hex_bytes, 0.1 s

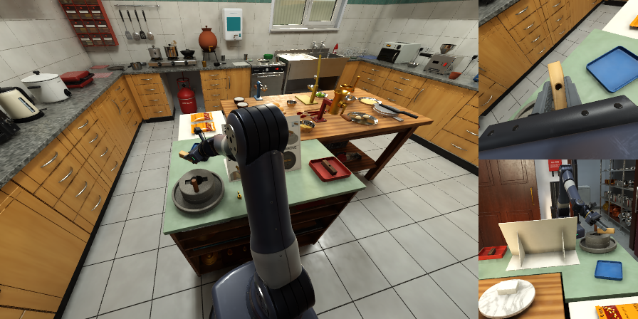R -240 494 578, -74 56 37, 43 -3 90, 23. Base. Head -20 42. Camera 656, 0 67 74, 100 0 0

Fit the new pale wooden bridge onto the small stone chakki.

7D47937998BA7E2773FFF800800800800800
